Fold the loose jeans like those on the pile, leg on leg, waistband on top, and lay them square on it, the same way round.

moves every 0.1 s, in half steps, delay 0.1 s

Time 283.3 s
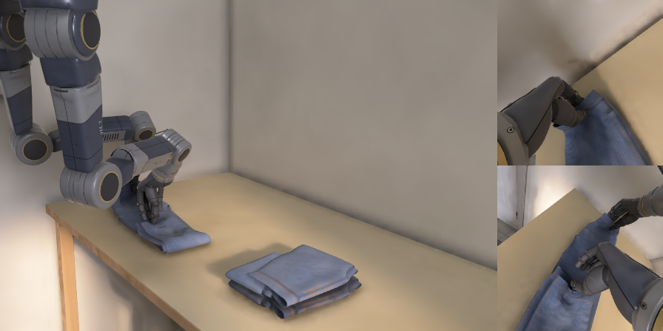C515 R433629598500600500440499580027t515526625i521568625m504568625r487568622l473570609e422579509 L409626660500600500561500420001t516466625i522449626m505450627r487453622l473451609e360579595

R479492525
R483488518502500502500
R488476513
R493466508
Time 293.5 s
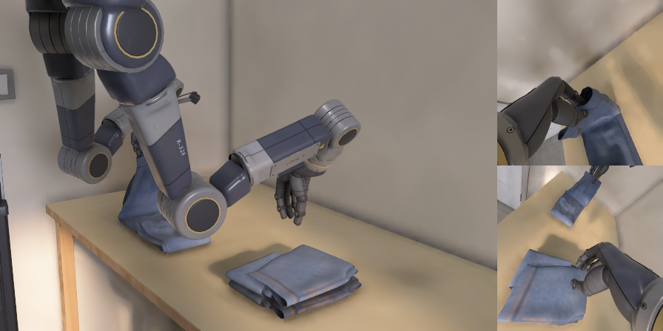C515 R521598517500600500454500589027t515526625i521568625m504568625r487568622l473570609e475574461 L434593628499600501560501420001t516466625i522449626m505450627r487453621l473451609e406579551

L536492448502498502500e503504487
L538496445505500503500e505504487
L538504445
L538512445502500502500
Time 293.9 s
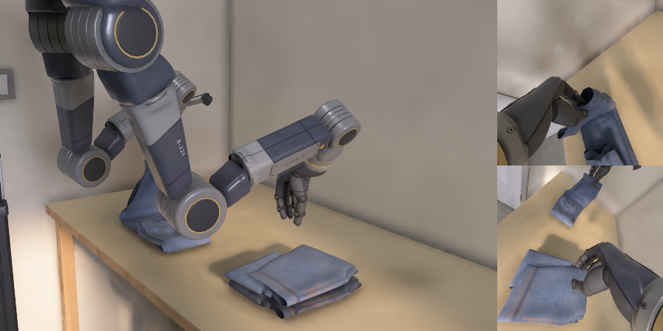C515 R521598517500600500454500589027t515526625i521568625m504568625r487568622l473570609e475574461 L442593616498600504560505420001t516466625i522449626m505450627r487453621l473451609e407580547

L538520445502500502500
L538524447502500502500
L535528450502500502500
L533532452503500504500
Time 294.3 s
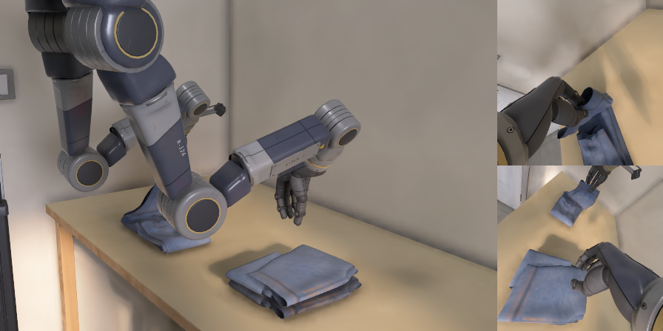C515 R521598517500600500454500589027t515526625i521568625m504568625r487568622l473570609e475574461 L452600604496600506560508420001t516465625i522449626m505450627r487453621l473451609e407581543

L531536455503500504500
L530538457502500502500
L526540460502500502500
L525540462502500502500
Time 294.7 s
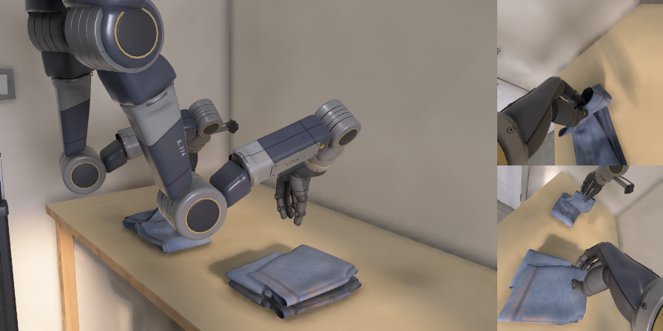C515 R521598517500600500454500589027t515526625i521568625m504568625r487568622l473570609e475574461 L459609595493599509560511421001t516465625i522449626m505450627r487453621l473451609e407581541

L521538465504500501500
L520536467505500503500
L519536472
L517534476502500502500
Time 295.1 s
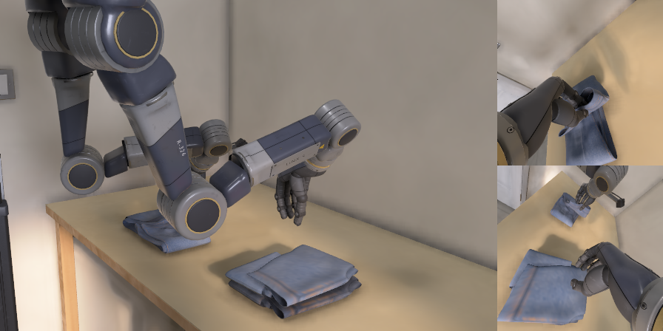C515 R521598516500600500454500589027t515526625i521568625m504568625r487568622l473570609e475574461 L463616589492599511560514421001t516465624i522449626m505450627r487453621l473451609e408581541

L516532478502500502500
L514530479502500502500
L510526481
L509522484502500502500
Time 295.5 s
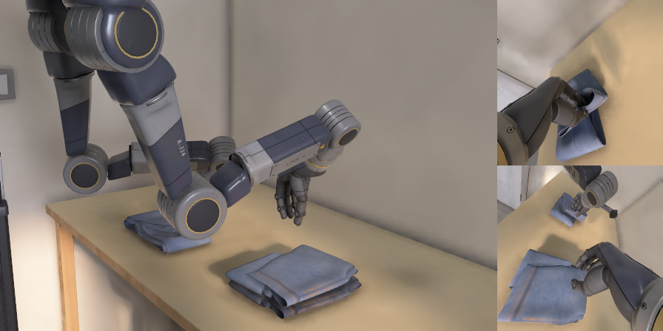C515 R521598516500600500454500589027t515526625i521568625m504568625r487568622l473570609e475574461 L466623585490599513560516421001t516465624i522449626m505450627r487453621l473451609e410581542

L504512491
hold
hold
hold
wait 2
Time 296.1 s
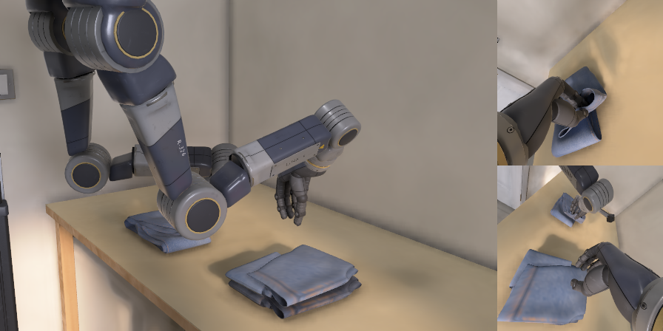C515 R521598516500600500454500589027t515526625i521568625m504568625r487568622l473570609e475574461 L467625584490598514560518422001t516465624i522449626m505450627r487453621l473451609e411581542

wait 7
Lt503465483i496521490m500512493
Lt502475490i498512495m499505496r500495501l498495501
Lt499495497i499496499m500490500r500490500l498486501
Lt499507500i500485500m501485500r500480501l499485500
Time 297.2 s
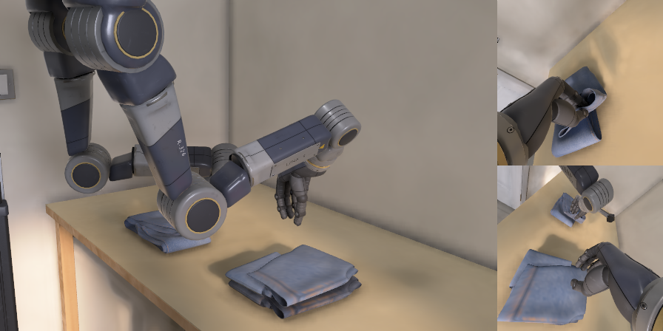C515 R521598516500600500454500589027t515526625i521568625m504568625r487568622l473570609e475574461 L467625584490598514559518422002t517465624i523447626m503447626r487448622l471445610e411581542

Lt498509500i499485499m501487499r500485500l501487499
Lt499510501i498487499m500490499
Lt500504500i499495499m500496499l501496500
Li499500500
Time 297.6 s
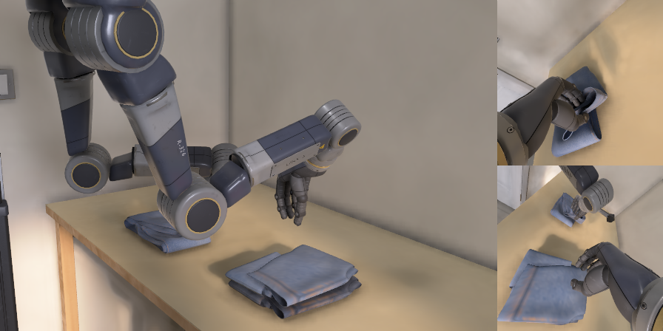C515 R521598516500600500454500589027t515526625i521568625m504568625r487568622l473570609e475574461 L467625584490598514560517422026t515474624i521432625m504433625r487433622l472432609e411581542

Lt500499500
Lt500497500i500498500r501503500l500503500
Lt500493499i500500499m500501500
Lt501490498i500503500m500502500
Li500503500
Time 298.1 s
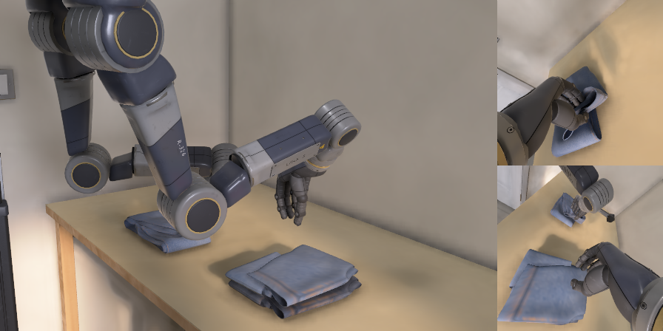C515 R521598516500600500454500589027t515526625i521568625m504568625r487568622l473570609e475574461 L467625584490598514560517422019t516468623i521433625m504434625r488436622l472434610e411581542

Lr500501500l500501500
Lt500499500m500501500r500502500l500502500
Lt499502501
Lt499503501i500499500r500502500
Lt499503501l500501500
hold
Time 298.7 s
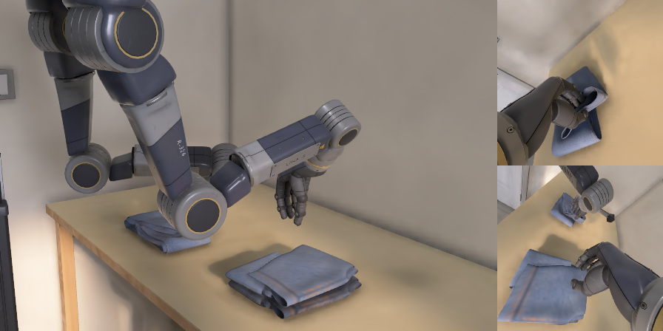C515 R521598516500600500454500589027t515526625i521568625m504568625r487568622l473570609e475574461 L467625584490598514560517422017t515467624i521434625m504436625r488439622l472437610e411581542

L501498496500500498500
L505498493495500497500t500501500
L506496489493500495500
L507496486492500493500t500501500
L511496483491502494500
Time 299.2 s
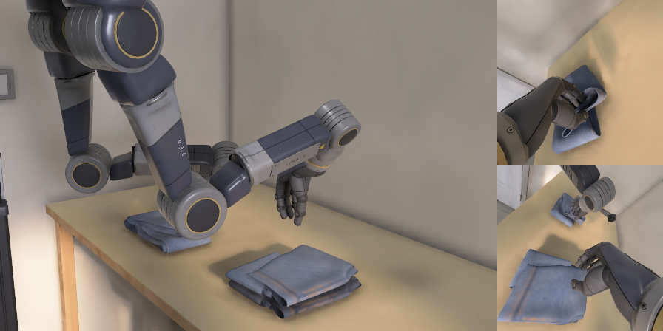C515 R521598516500600500454500589027t515526625i521568625m504568625r487568622l473570609e475574461 L468624582492599510560513421019t515468624i521434625m504436625r488439622l472437610e411581542

L512494481491502494500
L514494479490500492500
L515496476490500492500
L517496474490500492500t500504501i500500501m500498501r500494500l500494500
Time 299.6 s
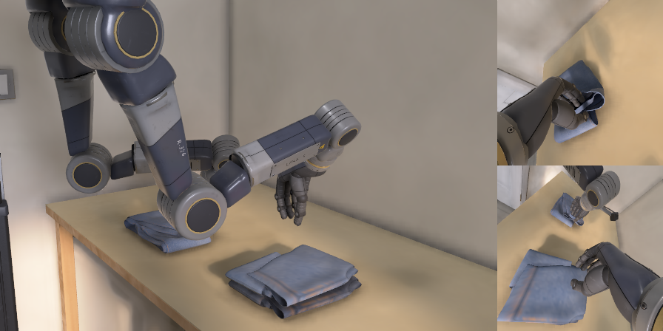C515 R521598516500600500454500589027t515526625i521568625m504568625r487568622l473570609e475574461 L472624577499600502560503420019t515469624i521433625m504436625r488439622l472437610e412581543

L517496474490500492500
L517494474490500492500t500503500m500498500
L517492474490500492500e509496512
L515486476488500492500
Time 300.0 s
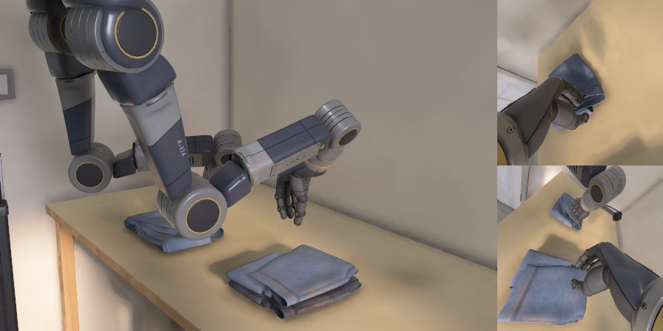C515 R521598516500600500454500589027t515526625i521568625m504568625r487568622l473570609e475574461 L476623572504600496560494420023t515472624i521433626m504434625r488433622l472431610e413580544

L509482484488500492500
L504478491488500492500
L499476496490500492500
L498474500492500493500
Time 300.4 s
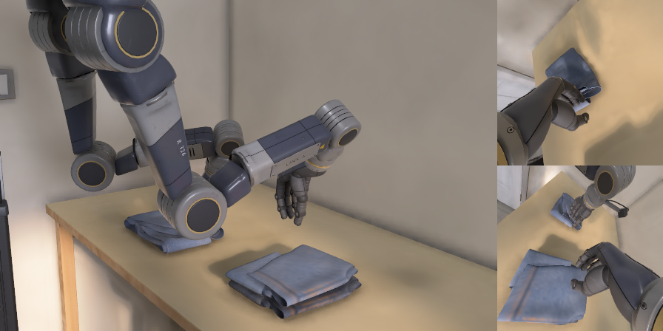C515 R521598516500600500454500589027t515526625i521568625m504568625r487568622l473570609e475574461 L479619568510599487559484421024t515473624i521433626m504434625r488433622l472431610e413580544

L496474501493500495500
L498474500493500495500
L498476500495500495500e507502492
L498482500e507502486
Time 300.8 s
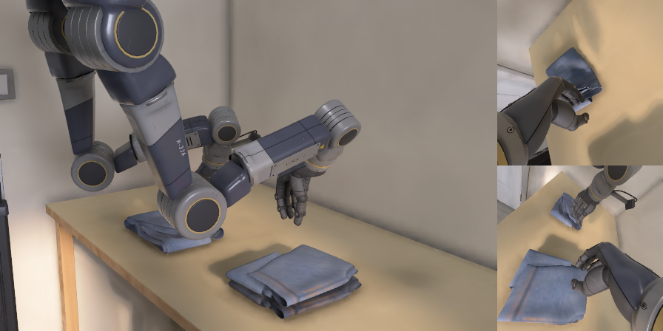C515 R521598516500600500454500589027t515526625i521568625m504568625r487568622l473570609e475574461 L478613569515597481558476422024t515473624i521433626m504433625r488433622l472431610e414580544

L498492498498500500500
hold
hold
hold
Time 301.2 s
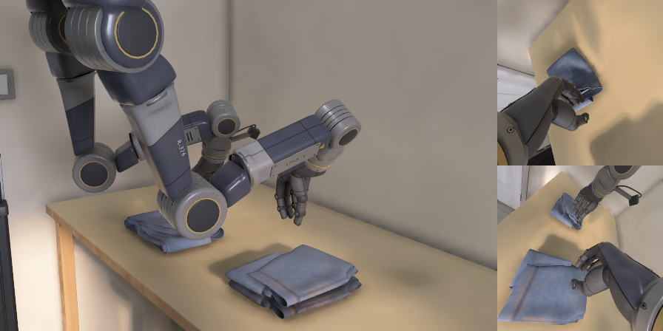C515 R521598516500600500454500589027t515526625i521568625m504568625r487568622l473570609e475574461 L478612569514597480558476422024t515473624i521433626m504433625r488433622l472431610e414580543

R488500509t500492500i500508500m500507500r500508500l500508500 L489498508t500507500i500493500m500493500r500493500l501493500
R475500519502498502500t500490500i500510500m500509500r500510500l500510500 L481496518t500511500i500489500m500489500r500490500l501489500
R467500527504498501500t500492500 L476494523500500498500m500491500
R464502532507498503500i500503500 L473494526
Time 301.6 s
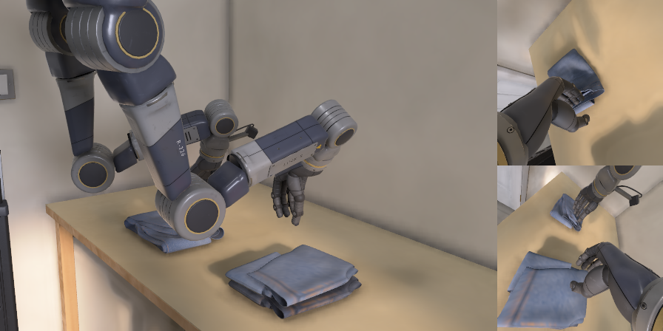C515 R518598520499600501453498589042t515518625i521576625m504575625r487576622l472578609e473575461 L476611571515597480558476422040t515480624i521425626m504425625r488425622l473422610e412581542

R462504534507496503500 L469494529
R459504537507496503500 L468494531
R455506540507496505500 L466496534500500498500
R452508543507496505500e479502506 L465498536
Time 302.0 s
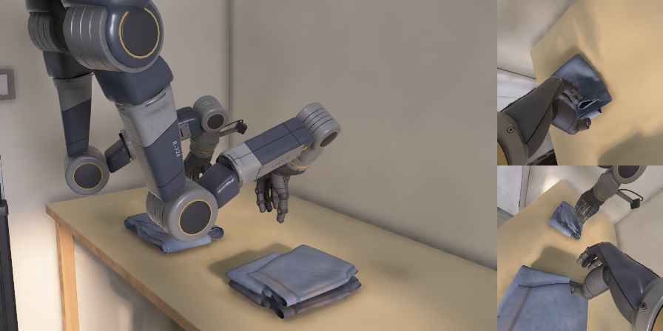C515 R509599528497600506451493587046t515517625i521577625m504577625r487578622l472580609e470576461 L469610578515597480558475423045t515483624i521423626m504423625r488423622l473420610e409581539

R450510545509496504500 L461496539
R448512546509496504500 L459498539498500498500
R449512547509496504500 L459498539
R449512547509496504500 L461498541
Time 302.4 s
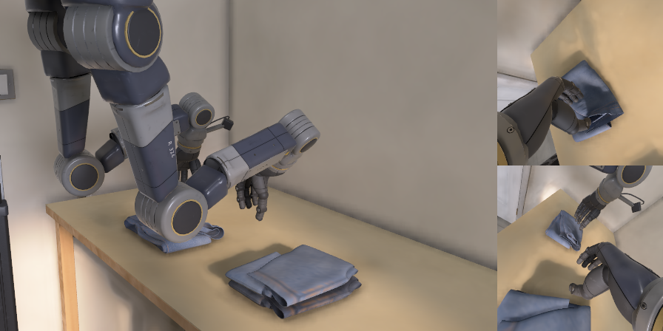C515 R498602539493599512449486585046t515516625i521577625m504577625r487578622l472580609e466576462 L461610587517596478558472423046t515484624i521422626m504423625r488423622l473420610e406581537

R449514547509496504500 L460500541500500500500
R449516547509496504500 L459504539
R448518546507496505500 L459508537500498498500
R450518543508494507500 L461512537
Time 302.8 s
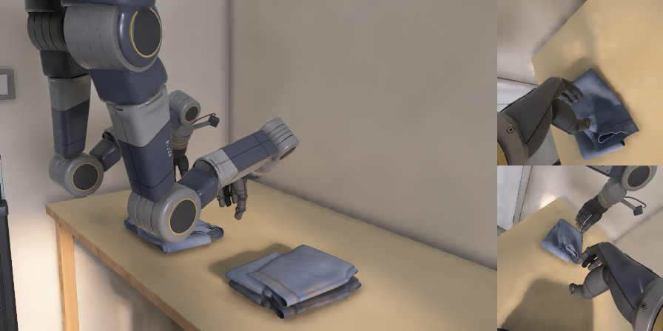C515 R486605550489598517447479582046t515516625i521577625m504577625r487578622l472580609e463576463 L452611596517596478557472423046t515484624i521422626m504423625r488423622l473420610e406582535

R452520543509496506500 L462514534500500500500
R456522542509496504500 L464514532498500500500
R459522537507496505500 L465516530498500498500
R460520535507496503500 L469516529
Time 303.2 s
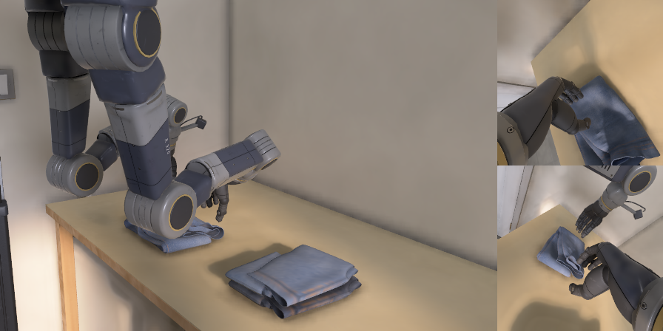C515 R476610560484596522445473579046t515516625i521577625m504577625r487578622l472580609e462576465 L444614604518595476558470424046t515484624i521422626m504423625r488423622l473420610e406582535

R463520530507498503500 L471516527
R469518527507498503500 L474516522
R472516524507498503500 L477514517500500500500
R477514519505498503500 L481512516
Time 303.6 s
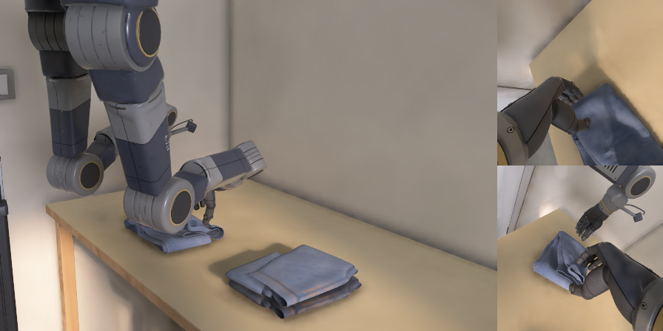C515 R468615567481595526444468576046t515516625i521577625m504577625r487578622l472580609e461575468 L438618610518595476557470424046t515484624i521422626m504423625r488423622l473420610e406582536

R486508509 L489506508
hold
hold
hold
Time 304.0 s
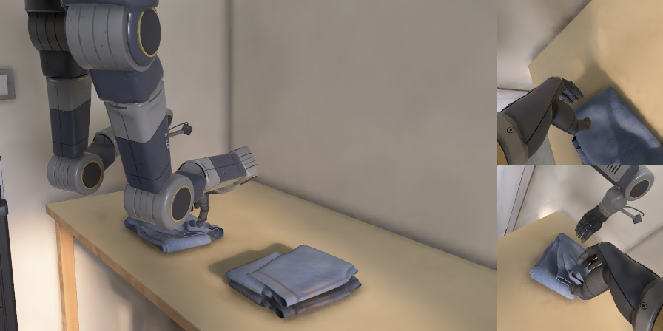C515 R466616570480594527444466576046t515516625i521577625m504577625r487578622l472580609e461574469 L436619612518595476557469424046t515484624i521422626m504423625r488423622l473420610e406582536

hold
R500498498
hold
L501498496
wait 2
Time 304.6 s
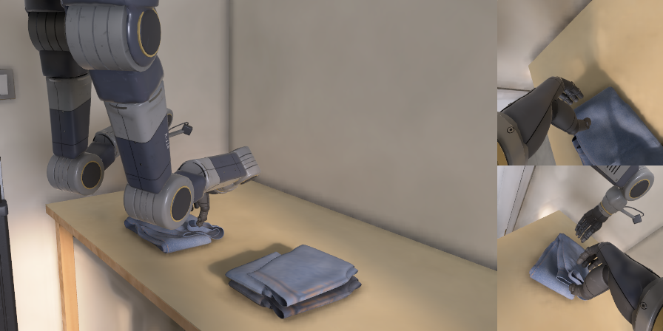C515 R466616570480594527444466576046t515516625i521577625m504577625r487578622l472580609e461574469 L436619612518595476557470424046t515484624i521422626m504423625r488423622l473420610e406582536

hold
R496502501500498498500t500493500i500507500m500507500r500507500l501505500 L498502498500500498500
R495504503497498496500 L498506498
R493506506495498497500 L498510498
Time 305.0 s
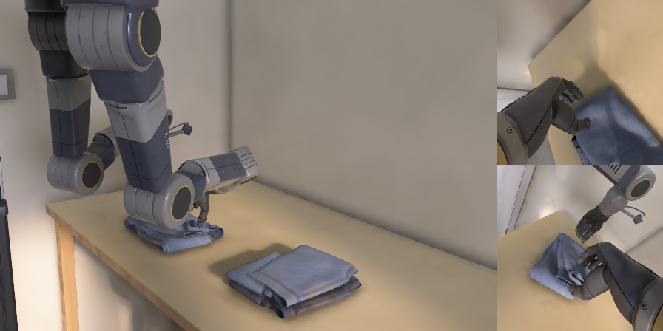C515 R465617570481595526443468576056t515512625i521582625m504582625r487583622l473584609e461574470 L436620612519595475557469424046t515484624i521422626m504423625r488423622l473420610e406582536

R493510506495500497500l499503500 L498512498
R495514503l499502500 L498514498
R498514500500500498500 L498514498
R500518498 L500514498500500500500
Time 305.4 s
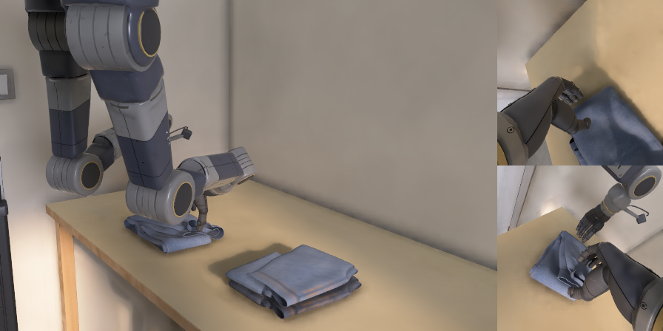C515 R464620571482596523442471576059t515510625i521584625m504584625r487585622l472587609e462573471 L436623612519595475557469424046t515484624i521422626m504423625r488423622l473420610e406582535

R500520498 L500516498
R500522498 L500518498
R499522496 L500516498
R501524496 L500514498
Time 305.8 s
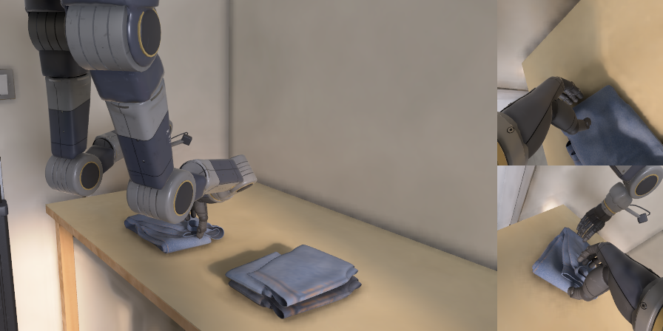C515 R464625571482596523442471576059t515509625i521584625m504584625r487585622l472587609e462573472 L436627612519595475557469424046t515484624i521422626m504423625r488423622l473420610e405582535

R501522496 L499512496
R501518496 L500510498
R501516494 L500508498
R499508496
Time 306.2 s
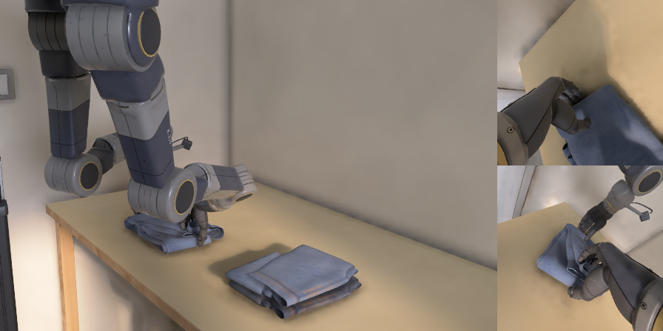C515 R465630571482596523442471576059t515509625i521584625m504584625r487585622l472587609e462572472 L436630612519595475557469424046t515484624i521422626m504423625r488423622l473420610e405582534

hold
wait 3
R500500498 L498500498
R500502498 L498502498
R500502498
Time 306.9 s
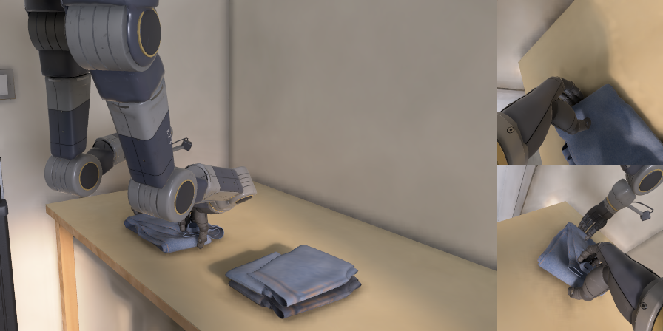C515 R465630571482596523442471576059t515509625i521584625m504584625r487585622l472587609e462572472 L436631612519595475557469424046t515484624i521422626m504423625r488423622l473420610e405582534

R499502496 L500500498
R499502496 L500500498
R500502498 L500502498
R500502498
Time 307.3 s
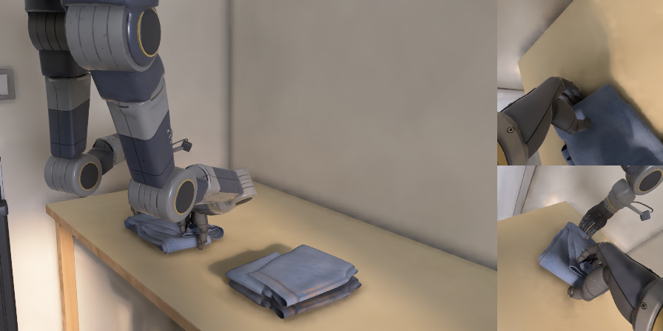C515 R465631571482596524442471576060t515510625i521584625m504584625r487585622l472587609e462572472 L436631612519595475557469424046t515484624i521423626m504423625r488423622l473420610e405582534

R500504498
hold
R497506496 L499502496
hold
Rm499500500
Li500500499
hold
Rt499501500i500499500m500499500r501499500l500498500 Lt500499500i500501500m500501500r500501500l500499500
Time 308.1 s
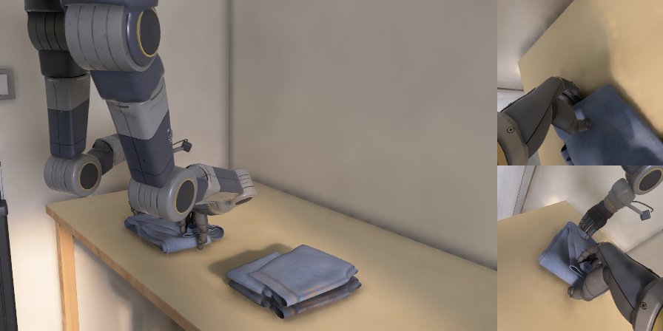C515 R465631571483596523442471576059t515510624i521584625m504584625r487585622l472586609e462572473 L436631612519595476557469424046t515484624i521423625m504423625r488423622l473420610e405582534

R498506498502498502500t500505500i500495500m500495500r501495500l500494500 L502502498t500495500i500504500m500505500r500506500l500503500
R498506498505498503500 L501502496498500498500
R496506501505500505500i500495500m500495500r500495500l500495500 L503502495t500495500i500504500m500505500r500506500
R496506501505500505500t500504500i500495500m500495500r500495500l500494500 L501502496498500498500t500496500i500503501m500505500r500506500l500503500
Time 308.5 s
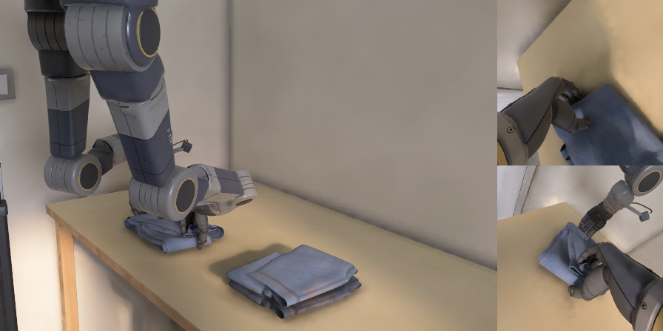C515 R465631571481595525442469575052t515513624i521580625m504579625r488580622l472580609e463572473 L436632612520595475557468424037t515480624i521427625m504428625r488429622l473423610e405582534

R494506501505500503500t500504500i500495500m500495500r500495500l500494500 L503502495t500496500i500503501m500505500r500506500
R494506499505500503500t499504500i500495500m500495500r500494500l500494500 L503504493498500498500t500496500i500504500m500505500r500506500l500503500
R494506499505500505500t499504500i500495500m500495500r500494500l500494500 Lt500495500i500505500m500505500r500506500l500503500
R496506501505500505500t500504500i500495500m500495500r500494499l500495500 L503504493496500499500t500495500i500505500m500505500r500506500l500503500
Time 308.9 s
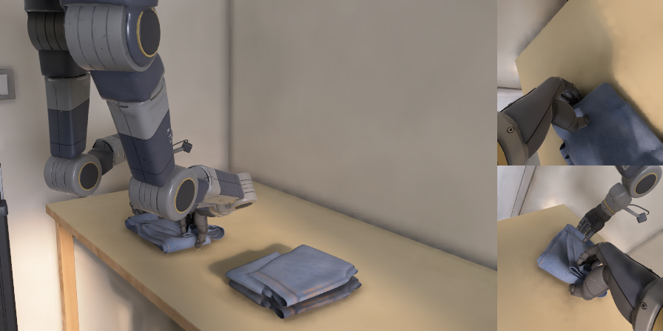C515 R464631572479594528443465575043t515516624i521574625m504574626r488573622l472572609e463572473 L436632611521594474557467425028t515476625i521433625m504434625r488436622l473426610e405582534

R496506501507500505500t500504500i500495500m500495500r500494499l500495500 L503504493t500495500i500504500m500505500r500506499l500504500
R496508501t500504500i500495500m500494500r500494500l500495500 L503506493498500498500t500494500i500505500m500505500r500506499l500504500
R494506499505500503500t500504500i500495500m500494500l500495500 L503504493t500493500m500505500r500506500l500505500
R494506499505500505500t500504501i500495500m500494500r500495500l500495500 L503504493498500498500t500495499i500504500m500506499r500505500l500505500
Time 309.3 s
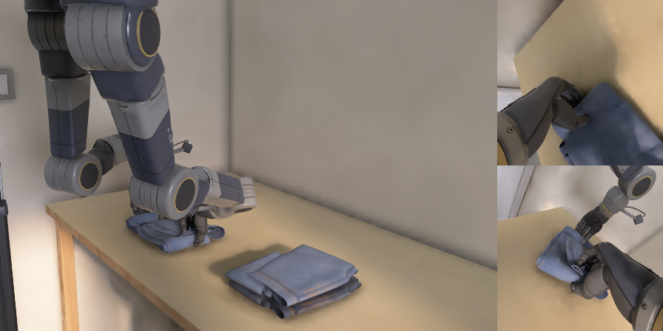C515 R464631573477592531444461573033t515520624i521569626m504568626r488566622l472566609e463571474 L437632611521594472557465425021t515474625i521437625m504439626r488443622l473432610e405582534

R496506499505500505500t500504500i500494500m500493499r500494500l501495500 L505506493t500497499i500505500m500506500r500505500l500506500
R496508501505500503500t500505500i500494500m500493499l501495500 L505504493498500498500i500505500m500506500r500506499l500506500
R494508501505500503500t500506500i500494500m500493499r500495500l500495500 L504504491i500505500m500506499r500506500l500506500
R494508499505500503500i500493499m501494499r500494500l500495500 L503506493498502498500i500506500m500507499r500506500l500506500
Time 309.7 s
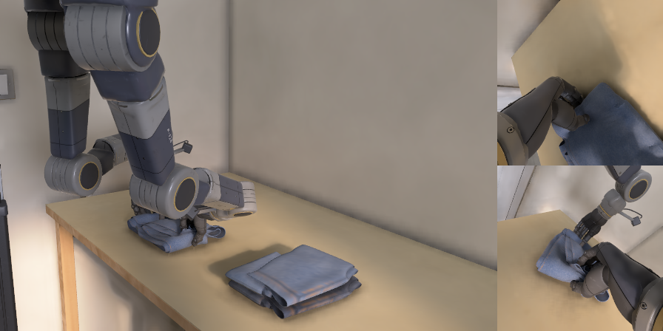C515 R463631574474590535445457572024t515524624i521563626m503563626r488560622l473559609e463571474 L438633610522593471556463426017t514475625i521442626m504445626r488449622l472439610e405582534

R494506499505500505500t499500500i500493499m501493499r500494500l500495500 L503504493i500506499m500507499l500506500
R494508501t500500499i500493499m500493499r500494499l500495500 L503504495498500500500i500507499m500507499r500503499l500506499
R494508501503500504500i499494500r500494499l500495500 Li500507499l500506499
R494508499505500503500t500501500i499494500m500494500r500494499l500495500 Ll500506500
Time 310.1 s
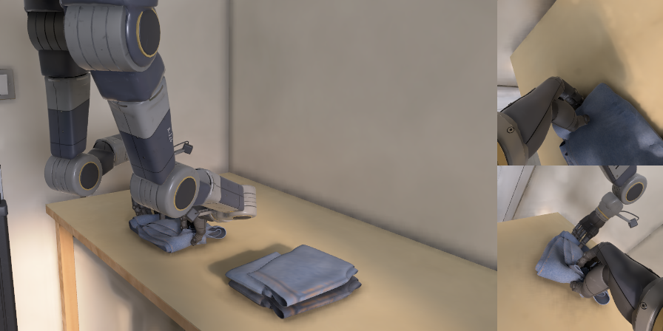C515 R463631574472589537447453571021t515522624i521557626m504558626r488553622l472553609e463571475 L438633609522593470556463426013t514477625i521447626m503450626r488453622l472447609e406582535

R494508499505498505500i500493499m500494499r500495500 Lt501492499i500504499
R492510500505498505500i500492498m500493499r500495500 Lt502478495i499509496m501506497
R494510499i500492498m500493499 L500504498t504465488i498515493m502510495
R494508499m501493499 Lt505458483i498520491m502512494
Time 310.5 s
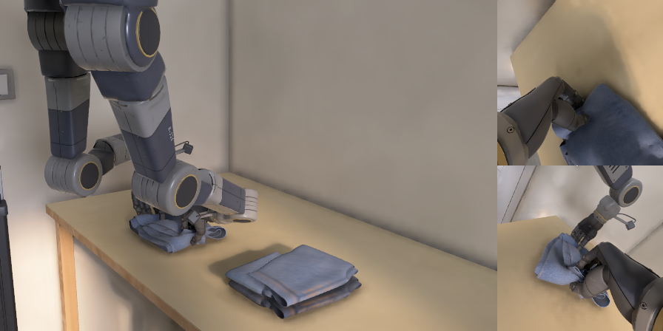C515 R462630575469586540447450569018t515520625i522552626m503553627r487548622l472549609e463570476 L438633609522593470556462426006t514473625i517450625m505452626r488453622l472451610e406582535

Rt500513498m501496498 Li500519491
R495508497t502528493i498488495m501492495 Li502520491
R495506497t503540487i497482492m501489494 L500504498t505460483i499521490
Rt504540485i497479490m501487494
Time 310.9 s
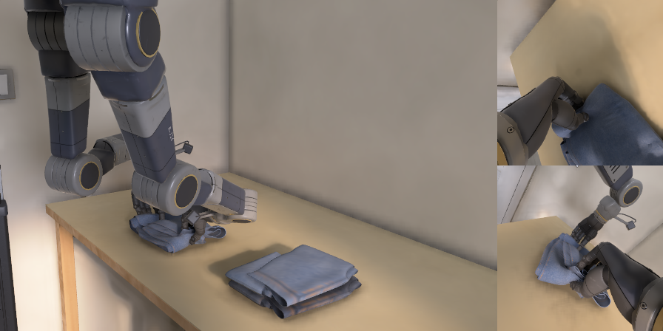C515 R462630575469586540447450568011t516526624i522552626m504552626r487548622l472549609e463570476 L438633609522593470556462426005t514472625i520451625m503452626r488453622l472451610e406582535

Lt505459482
Rt503537485i496478490m502485493
Rt504538485i496477489m503485493
Rt504538484i496476488
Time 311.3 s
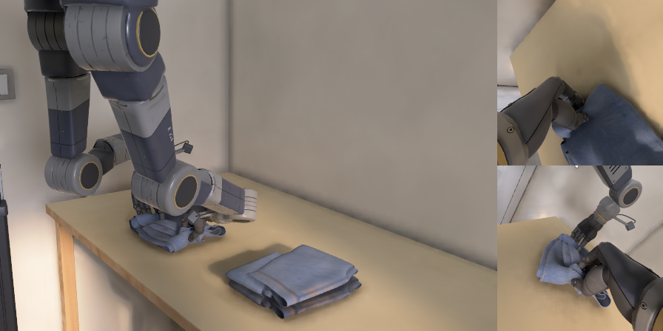C515 R462630575469586540447449568009t516528624i522552626m506553627r487549623l472549609e463570476 L438633609522593470556462426005t514472625i521451625m503452626r488453622l472451610e406582535

Rm501484492 L500504498500500500500
hold
hold
R497502496 L500498498500500500500
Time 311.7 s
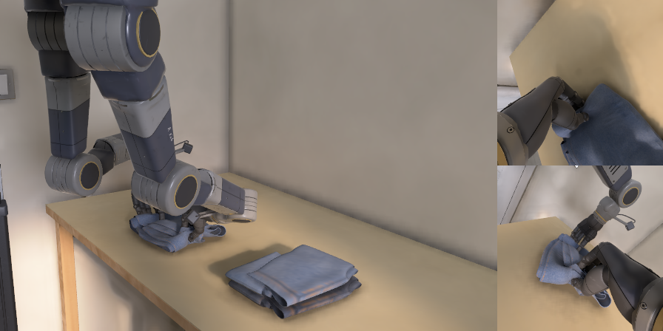C515 R462630575469586540447449568009t515528624i522551626m501552627r487549623l472549609e463570476 L438633609523592469556462426005t514472625i521451625m503452626r488453622l472451610e406582535

R499496494t504539484 L500492498498500498500
R499492494498502500500 L500486500497500496500
R499486496 L498482500497500496500
R499480496 L498478498497500496500
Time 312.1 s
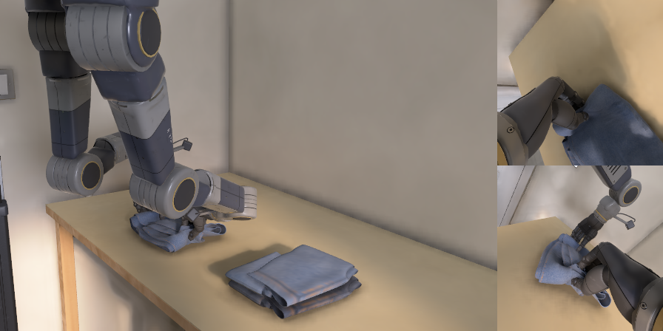C515 R462628575469587540448450569008t515529624i522552626m501552628r487549623l472549609e462571474 L438630609525591467555459427004t514471625i521451625m503452626r487453622l472451610e406582536

R499476494 L500474498497500496500
R499476494 L499472496495500497500
R501476496t504538483 L498472498495500495500
R501474496 L498472500495500495500
